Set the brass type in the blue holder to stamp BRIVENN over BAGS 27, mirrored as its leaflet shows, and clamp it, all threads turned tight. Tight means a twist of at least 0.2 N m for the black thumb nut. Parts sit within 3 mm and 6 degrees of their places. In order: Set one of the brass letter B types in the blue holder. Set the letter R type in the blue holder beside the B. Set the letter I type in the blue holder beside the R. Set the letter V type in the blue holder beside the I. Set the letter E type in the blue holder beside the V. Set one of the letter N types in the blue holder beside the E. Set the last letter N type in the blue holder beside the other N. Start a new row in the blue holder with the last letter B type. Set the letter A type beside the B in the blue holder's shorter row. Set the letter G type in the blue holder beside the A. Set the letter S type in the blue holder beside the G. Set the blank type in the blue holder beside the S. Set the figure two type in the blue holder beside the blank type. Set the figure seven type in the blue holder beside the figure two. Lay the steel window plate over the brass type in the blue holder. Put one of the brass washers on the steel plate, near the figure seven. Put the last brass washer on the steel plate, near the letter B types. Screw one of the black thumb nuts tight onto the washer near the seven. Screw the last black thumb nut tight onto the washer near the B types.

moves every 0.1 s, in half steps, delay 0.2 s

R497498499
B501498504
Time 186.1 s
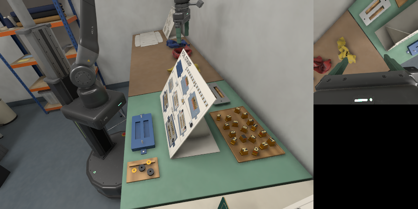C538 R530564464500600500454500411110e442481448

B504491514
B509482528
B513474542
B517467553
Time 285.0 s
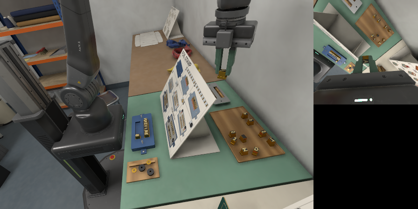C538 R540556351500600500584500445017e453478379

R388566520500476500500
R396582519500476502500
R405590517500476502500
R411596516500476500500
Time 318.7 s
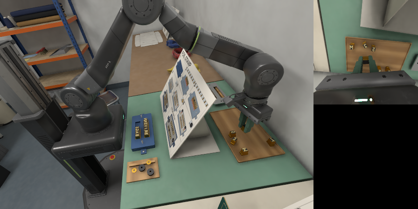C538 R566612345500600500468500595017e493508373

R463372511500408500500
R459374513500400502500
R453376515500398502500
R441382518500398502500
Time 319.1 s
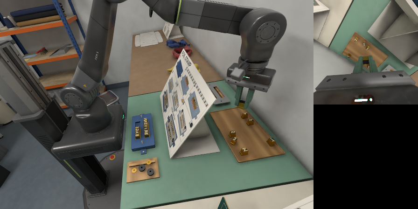C538 R559584347501600500420501560017e479494375

R428390521500398500500
R410412528500398500500
R393438533500398502500
R383480536500398502500
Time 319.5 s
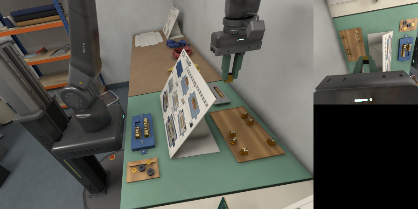C538 R545560351501600500401501487017e461482378

R379518536500398502500
R383548534500398502500
R392566531500398502500
R400580529500398502500
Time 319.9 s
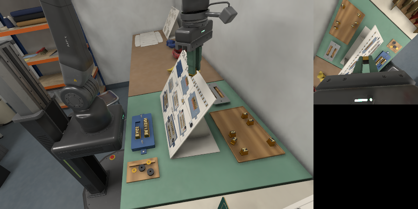C538 R520558359501600500439500421017e437473382

R406588528500398502500
R410592526500398500500
R414596524500398500500
R416598524500398500500
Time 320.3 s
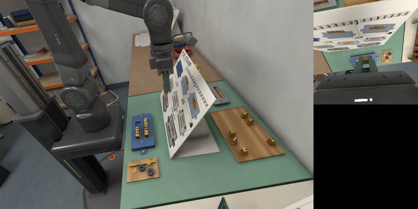C538 R499577365500600500511500401017e423470384

R418598524500398502500
R418598524500398502500
R418596524502400500500
R420588522502408500500
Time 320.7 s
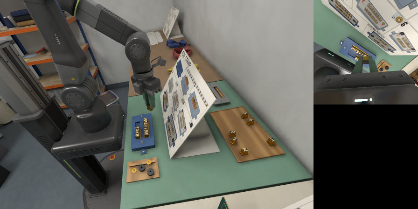C538 R480599370500600499578500437017e421470385

R428576521500418500500
R447554514500440500500
R467532510500464500500
R484514505500484500500
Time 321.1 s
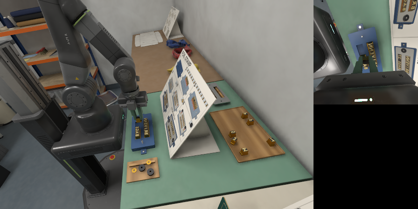C538 R464617375500600500600500498017e432472387

hold
hold
hold
hold
hold
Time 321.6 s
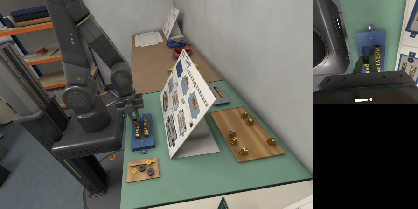C538 R461620376500600500600500509017e437473389

R502500498
hold
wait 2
R498510500
R498520498
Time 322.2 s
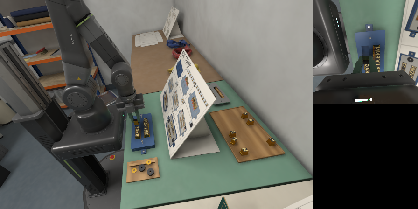C538 R462620376500600500600500509017e437473389

R500522498
R502520500
R500516500
R500514500
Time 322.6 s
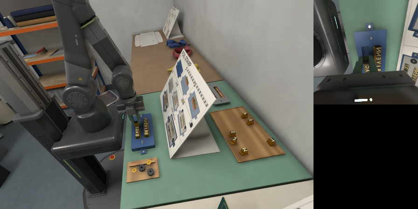C538 R461623375500600500600500509017e444475390

R500512498
R500512494
hold
R500502498
